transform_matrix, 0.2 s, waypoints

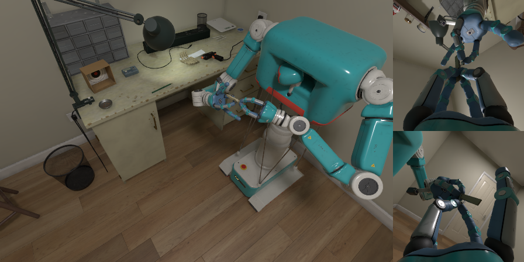R 406 -51 975, -16 88 45, 97 22 -8, 0, tips 0 -6 121, 82 0 118, 0 7 122, -82 0 119. L 397 -14 995, 49 -87 10, -4 -14 -99, 3, tips 0 8 122, 5 0 122, 0 -8 123, -4 0 122. Camera 881 372 1540, -37 -52 -77, -82 57 1
right matrix: 0.171 0.972 -0.161 0.406 -0.423 0.220 0.879 -0.051 0.890 -0.082 0.449 0.975; gripper: 0.000; thumb: 0.000 -0.006 0.121; index: 0.082 0.000 0.118; middle: 0.000 0.007 0.122; ring: -0.082 0.000 0.119
left matrix: -0.870 -0.042 0.490 0.397 -0.481 -0.138 -0.866 -0.014 0.104 -0.990 0.100 0.995; gripper: 0.003; thumb: 0.000 0.008 0.122; index: 0.005 0.000 0.122; middle: 0.000 -0.008 0.123; ring: -0.004 0.000 0.122

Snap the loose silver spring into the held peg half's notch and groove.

right matrix: 0.171 0.973 -0.154 0.406 -0.427 0.214 0.879 -0.050 0.888 -0.084 0.452 0.975; gripper: 0.014; thumb: 0.000 -0.013 0.123; index: 0.095 0.000 0.109; middle: 0.000 0.015 0.123; ring: -0.095 0.000 0.109
left matrix: -0.869 -0.037 0.493 0.397 -0.484 -0.139 -0.864 -0.015 0.101 -0.990 0.102 0.995; gripper: 0.000; thumb: -0.001 -0.021 0.097; index: -0.030 -0.004 0.087; middle: -0.002 0.033 0.074; ring: 0.035 -0.002 0.074
